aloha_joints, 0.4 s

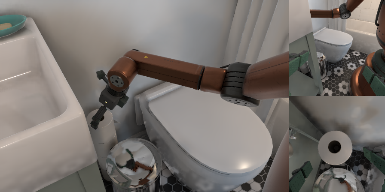R joints 21 40 7 74 -145 67 7, 655 -520 490, 39 -11 -91, -26 -97 0, 132. L joints 30 34 -12 117 104 -90 112, 470 46 742, -33 -85 -42, -88 44 -19, 138. Torso joints 213. Camera 317 61 1194, 21 -70 -69, -97 -26 -4
[0.525, 0.590, -0.204, 2.045, 1.818, -1.570, 1.959, 1.00, 0.372, 0.702, 0.121, 1.300, -2.531, 1.162, 0.116, 0.96, 0.213]

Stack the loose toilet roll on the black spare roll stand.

[0.525, 0.591, -0.205, 2.046, 1.816, -1.570, 1.960, 1.00, 0.333, 0.743, 0.135, 1.423, -2.499, 1.251, 0.166, 0.96, 0.213]
